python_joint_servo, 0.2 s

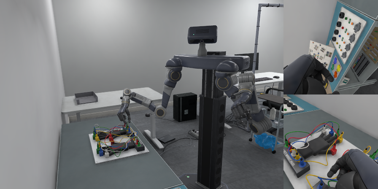R joints 35 24 17 90 41 -108 -34, 426 -356 877, -6 46 -88, 99 14 0, 8, tips 15 30 124, 15 62 125, 7 44 74, -10 40 66, -21 39 59. L joints 96 44 -39 136 51 -104 -41, 322 447 1075, 20 61 -77, -95 31 0, 11, tips 15 -28 124, 15 -66 126, 6 -43 74, -10 -40 66, -22 -39 60. Torso joints 580. Base. Camera 1229 828 1451, -61 -76 -25, -77 63 -4
right.servo_j([0.609, 0.414, 0.292, 1.578, 0.714, -1.884, -0.592])
right.gripper.move(0.008)
right.move_thumb(0.015, 0.030, 0.124)
right.move_index(0.015, 0.062, 0.125)
right.move_middle(0.007, 0.044, 0.074)
right.move_ring(-0.010, 0.040, 0.066)
right.move_little(-0.021, 0.039, 0.059)
left.servo_j([1.672, 0.763, -0.676, 2.374, 0.890, -1.812, -0.711])
left.gripper.move(0.011)
left.move_thumb(0.015, -0.028, 0.124)
left.move_index(0.015, -0.066, 0.126)
left.move_middle(0.006, -0.043, 0.074)
left.move_ring(-0.010, -0.040, 0.066)
left.move_little(-0.022, -0.039, 0.060)
torso.move(0.580)
base.move(0.000, 0.000, 0.000)

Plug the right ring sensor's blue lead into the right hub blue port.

right.servo_j([0.606, 0.399, 0.294, 1.490, 0.735, -1.854, -0.641])
right.gripper.move(0.007)
right.move_index(0.015, 0.063, 0.125)
right.move_middle(0.006, 0.044, 0.074)
left.servo_j([1.673, 0.763, -0.675, 2.375, 0.891, -1.812, -0.713])
left.move_thumb(0.015, -0.029, 0.124)
left.move_little(-0.021, -0.039, 0.059)
